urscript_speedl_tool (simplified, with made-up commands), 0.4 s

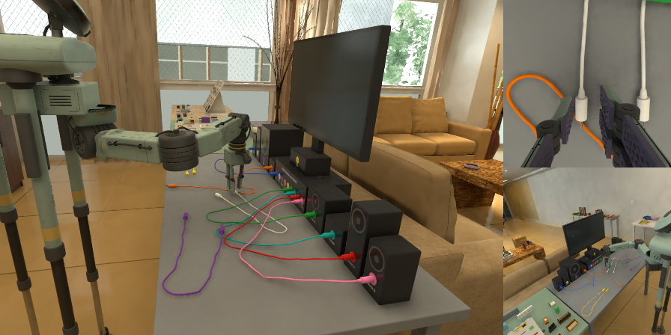R -47 444 1115, -2 100 2, -82 -1 -57, 26. Base. Camera 487, 1 32 95, 100 -4 0

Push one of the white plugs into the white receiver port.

speedl(in_tool([0.002, -0.013, 0.046, 0.00, 0.03, 0.03]), a=5)
rq_move(200)
set_base([0.000, 0.000, 0.000])
